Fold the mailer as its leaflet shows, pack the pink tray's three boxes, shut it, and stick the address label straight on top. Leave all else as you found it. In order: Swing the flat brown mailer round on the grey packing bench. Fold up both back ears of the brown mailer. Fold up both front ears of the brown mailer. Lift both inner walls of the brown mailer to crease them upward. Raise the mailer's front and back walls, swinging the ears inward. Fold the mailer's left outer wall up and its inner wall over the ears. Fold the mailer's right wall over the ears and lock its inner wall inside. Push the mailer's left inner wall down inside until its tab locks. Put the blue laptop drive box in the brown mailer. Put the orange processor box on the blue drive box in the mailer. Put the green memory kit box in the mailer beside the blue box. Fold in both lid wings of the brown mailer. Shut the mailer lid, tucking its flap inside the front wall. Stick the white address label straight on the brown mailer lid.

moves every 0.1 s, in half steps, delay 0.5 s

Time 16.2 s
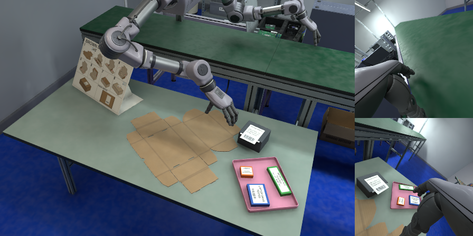C541 R549708497500600500591500459096t515488623i526605624m505606625r484606622l460602603e448632503 L686708663500600500409500541096t515512623i526395624m505394625r484394622l460398603e587679690

hold
R492510508503496503500e496506505 L491492496499508502500
R477524518505492509500e489510510 L477480492497518503500
R461542535510486513500 L455470489494532504500
R447558551514478517500 L434464482493546506500
R439562565519474517500 L419462475492554508500
R441556575520472513500 L411466474494556508500
R444550578520468509500 L404472471495556507500
R449546587522468505500 L400476474495554507500
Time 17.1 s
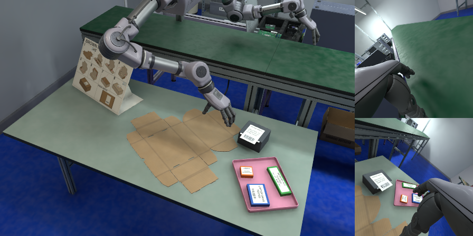C541 R544713501494600504593507464096t515488623i526605624m505606625r484606622l460602603e446635505 L681704661498600498415500553096t515512623i526395624m505394625r484394622l460398603e586678695

R453538593524466500500 L395480476495554507500
R458530595527466494500 L393486479494554508500
R461522599526466490500 L392490481494552508500
R468516604526468485500 L393492486494550508500
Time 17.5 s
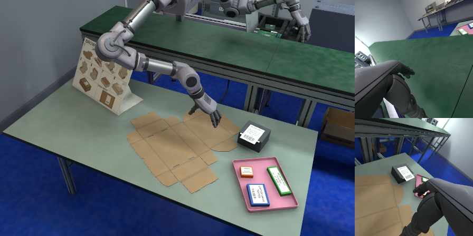C541 R532724515483598514597519484096t515488623i526605624m505606625r484606622l460602603e441641512 L664697656494600496440499580096t515512623i526395624m505394625r484394622l460398603e583676704

R474508609527468479500 L388492490493548510500
R484498606525470472500 L391494494493546510500
R490492592521476472500 L406496496495540511500
R495490570517484477500 L426496498496530509500
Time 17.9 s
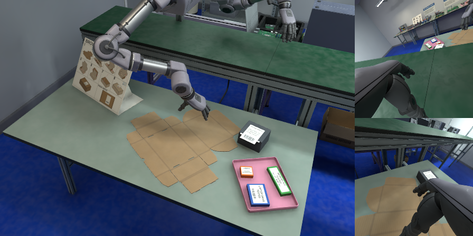C541 R521732539480594528597516516096t515488623i526605624m505606625r484606622l460602603e433650526 L638693651488599497481501598096t515512623i526395624m505394625r484394622l460398603e577674716

R499492541511492485500 L456496500498518505500
R500496515505496493500 L482498501498508504500
hold
hold
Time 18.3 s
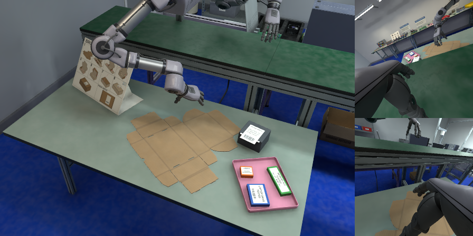C541 R517733562490591541592493538096t515488623i526605624m505606625r484606622l460602603e428655540 L615692649481598499515504599096t515512623i526395624m505394625r484394622l460398603e572672723

hold
Lm500502500
Lm500519499r501511501l501502501
R500500500 Lm500544485r504542494l505524507
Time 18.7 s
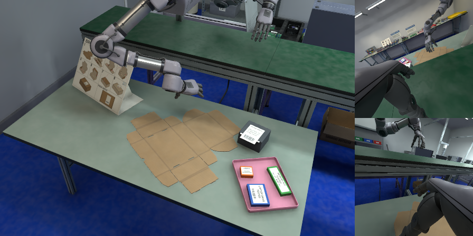C541 R517731568494589545590484541096t515488623i526605624m505606625r484606622l460602603e427656543 L609691650478598499523506597096t515512623i526395624m505394625r484394622l460398603e571671725

Li500501500m500556462r505563467l511553495
Lm500543456r504552447l512561468
Lm500520467r501525456l508541453
Lm500505486r500505477l502512464
Lm500501493r500501493l499499483
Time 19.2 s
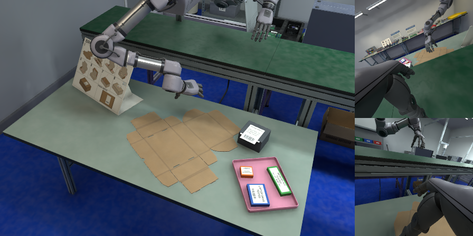C541 R517732568494589545590485541096t515488623i526605624m505606625r484606622l460602603e427656542 L609691650478598499523506597096t515512623i526395624m505405625r484400622l461400604e571671725

Lm500500495r500500495l500499494
Rm500498500 Ll500500496
Rm500481499r501490501l501498501
Rm500456485r504458494l505476507
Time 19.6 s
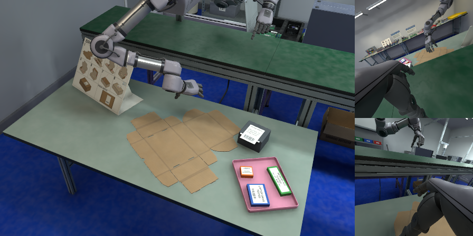C541 R517732568494589545590485541096t515488623i526605624m505606625r484606622l460602603e427656542 L609691650478598499523506597071t515512623i526396625m505456580r489460573l474464571e571671725

Ri500499500m500444462r505436467l511447495
Rm500457456r504447447l512439468
Rm500480467r501475456l508459453
Rm500495486r500495477l502488464
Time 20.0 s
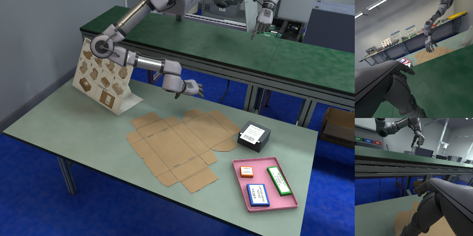C541 R517732568494589545590485541096t515488623i526605624m505605625r484606622l460602603e427656542 L609691650478598499523506597071t515512623i526396624m505457574r489460567l473462560e571671725

Rm500498493r500499493l499501483
Rm500500495r500500495l500501494
Rr500501496l500500496 B501500498
B502499493
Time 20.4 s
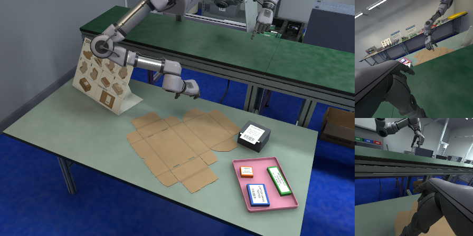C541 R517732568494589545590485541072t515488623i526604625m505546586r489540582l473541588e427656542 L609691650478598499523506597071t515512623i526396624m505457574r489460567l473462559e571671725

B505498487
B507497480
B510496473
B512495466
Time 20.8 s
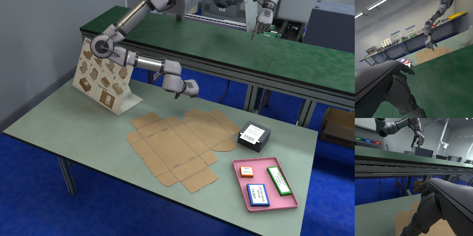C541 R517732568494589545590485541071t515488623i526604624m505543575r489539568l473538561e427656543 L609691649478598499523506597071t515512623i526396624m505457574r489460567l473462559e571671725

L501500498 B514494461
B517494455
B519493449
B520492444
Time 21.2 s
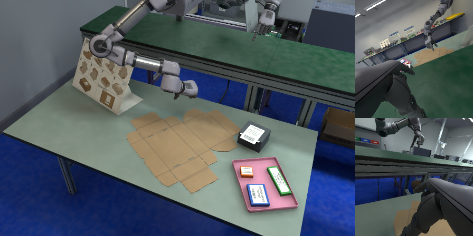C541 R516732566497589546592485537071t515488623i526604624m505543574r489540566l473538559e425656545 L611691643478598500527506596071t515512623i526396624m505457574r489460567l473462559e579671718

B521490440
B523490436
B525489430
B526488426
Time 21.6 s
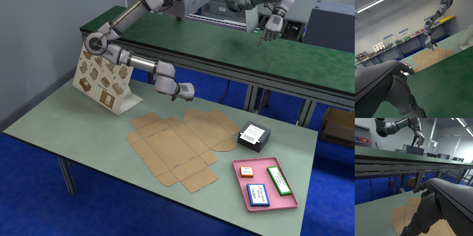C541 R513732560502589546596485525071t515488623i526604624m505543574r489540566l473538559e419656551 L617691624478598503539506592071t515512623i526396624m505457574r489460567l473462559e596671702

B527488424
B528488421
B528487420
B529486417
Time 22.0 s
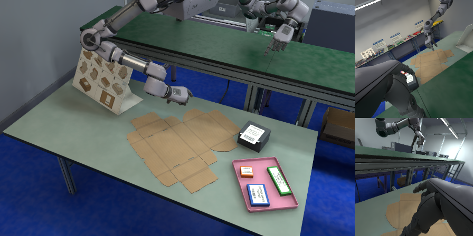C541 R506732552511589544599485506071t515488623i526604624m505543574r489540566l473538559e413656561 L621691595479597507556506583071t515512623i526396624m505457574r489460567l473462559e616671674

B529487417
B529487417
B530487416
B530487418
